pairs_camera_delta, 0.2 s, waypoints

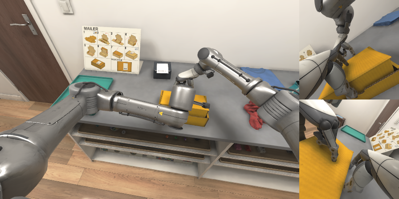R 179 -37 766, -3 80 61, -97 -16 18, 30, tips 13 18 134, 16 81 135, 7 47 76, -11 44 68. L 156 22 666, 8 57 82, -17 81 -56, 56, tips 11 -2 134, 16 -101 135, 7 -47 79, -11 -43 70. Base. Head 9 46. Camera 591, 0 -69 -72

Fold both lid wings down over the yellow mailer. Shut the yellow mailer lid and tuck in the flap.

R: position x=-1 y=+1 z=+0 rotation rx=-0.1 ry=+0.0 rz=+0.0 grip=+3 thumb thumb_x=-1 thumb_y=-2 thumb_z=+0 index index_x=+0 index_y=+4 index_z=+0 middle middle_x=+0 middle_y=+0 middle_z=-2 ring ring_x=+0 ring_y=+0 ring_z=-2 | L: position x=-1 y=+9 z=+4 rotation rx=-0.3 ry=-1.6 rz=+1.9 grip=+2 thumb thumb_x=-1 thumb_y=+3 thumb_z=+0 index index_x=-1 index_y=-1 index_z=+0 middle middle_x=+0 middle_y=+0 middle_z=+2 ring ring_x=+0 ring_y=+0 ring_z=+1 | base forward=+0 left=+0 turn_left=+0.0
